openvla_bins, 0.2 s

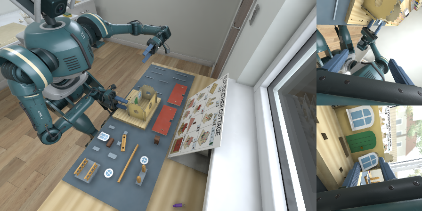R -178 -2 784, 92 33 -21, 6 -65 -75, 47. L -82 -287 844, -60 79 -14, 14 -6 -99, 100. Base. Camera 679, 5 -65 -76

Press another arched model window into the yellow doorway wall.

130 121 122 126 128 126 108 128 128 128 128 128 128 231 128 128 128
